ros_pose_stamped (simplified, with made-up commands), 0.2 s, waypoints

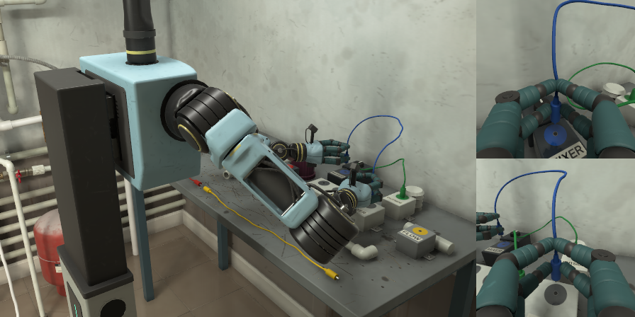R 605 -182 972, 96 26 -3, 26 -96 1, 0, tips 19 -6 128, 19 4 127, -19 12 130, -19 -11 130. L 721 23 971, 89 -45 -5, -45 -89 2, 0, tips 19 6 128, 19 -5 128, -19 -11 130, -19 12 131. Base. Camera -327 -917 1511, 52 77 -38, 82 -57 -2
right_pose: {position: {x: 0.6048, y: -0.1824, z: 0.9718}, orientation: {x: -0.712, y: -0.099, z: -0.689, w: 0.089}}
right_gripper: {position: 0.0000}
right_thumb: {thumb_x: 0.0188, thumb_y: -0.0062, thumb_z: 0.1278}
right_index: {index_x: 0.0186, index_y: 0.0038, index_z: 0.1272}
right_middle: {middle_x: -0.0186, middle_y: 0.0120, middle_z: 0.1303}
right_ring: {ring_x: -0.0186, ring_y: -0.0112, ring_z: 0.1303}
left_pose: {position: {x: 0.7214, y: 0.0234, z: 0.9708}, orientation: {x: 0.706, y: -0.161, z: 0.669, w: 0.170}}
left_gripper: {position: 0.0000}
left_thumb: {thumb_x: 0.0188, thumb_y: 0.0057, thumb_z: 0.1278}
left_index: {index_x: 0.0186, index_y: -0.0047, index_z: 0.1277}
left_middle: {middle_x: -0.0186, middle_y: -0.0114, middle_z: 0.1302}
left_ring: {ring_x: -0.0186, ring_y: 0.0120, ring_z: 0.1305}
base: {forward: 0.0000, left: 0.0000, turn_left: 0.000}

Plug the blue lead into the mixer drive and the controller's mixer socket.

right_pose: {position: {x: 0.6053, y: -0.1814, z: 0.9700}, orientation: {x: -0.712, y: -0.096, z: -0.690, w: 0.086}}
right_thumb: {thumb_x: 0.0189, thumb_y: 0.0173, thumb_z: 0.1124}
right_index: {index_x: 0.0186, index_y: -0.0291, index_z: 0.0990}
right_middle: {middle_x: -0.0186, middle_y: -0.0299, middle_z: 0.0973}
right_ring: {ring_x: -0.0186, ring_y: 0.0307, ring_z: 0.0965}
left_pose: {position: {x: 0.7211, y: 0.0226, z: 0.9681}, orientation: {x: 0.704, y: -0.161, z: 0.671, w: 0.169}}
left_thumb: {thumb_x: 0.0189, thumb_y: -0.0178, thumb_z: 0.1122}
left_index: {index_x: 0.0186, index_y: 0.0297, index_z: 0.0981}
left_middle: {middle_x: -0.0186, middle_y: 0.0302, middle_z: 0.0962}
left_ring: {ring_x: -0.0186, ring_y: -0.0309, ring_z: 0.0956}
